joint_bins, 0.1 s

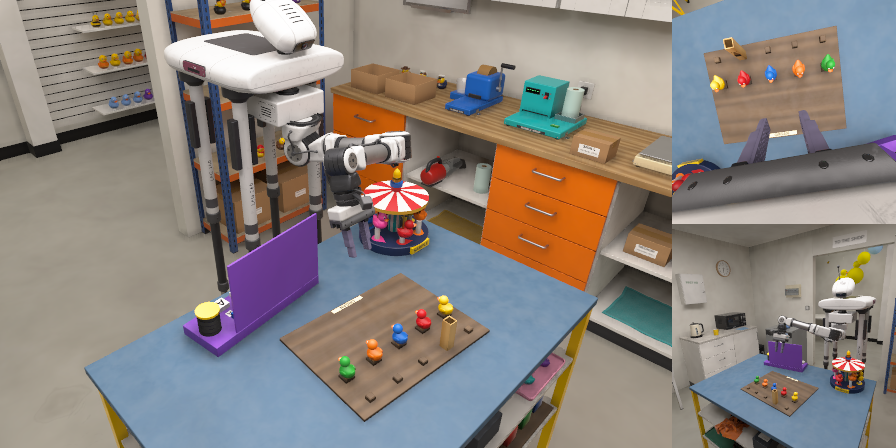R joints -16 102 76 91 -85 -99 -73, 761 -272 1118, 31 -1 -95, -2 -100 0, 42. Torso joints 671. Base. Camera 1500 -1070 1846, -61 60 -52, 70 72 0

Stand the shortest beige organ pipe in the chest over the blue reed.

126 123 130 118 132 132 144 96 128 128 128 128
